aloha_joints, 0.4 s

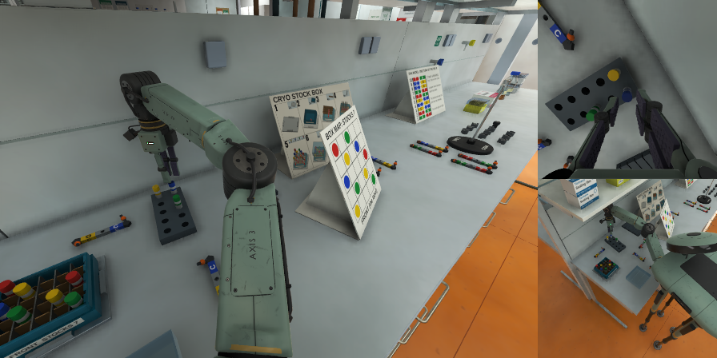R joints 25 107 -81 57 -79 106 -33, 852 57 94, -1 1 -100, 93 -37 -1, 28. Torso joints 606. Base. Camera 239 -31 453, 76 -30 -57, -36 -93 0
[0.438, 1.865, -1.419, 1.002, -1.385, 1.854, -0.581, 0.23, 0.606, 0.000, 0.000, 0.000]

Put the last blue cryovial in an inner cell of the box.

[0.441, 1.862, -1.421, 1.016, -1.390, 1.844, -0.573, 0.23, 0.606, 0.000, 0.000, 0.000]
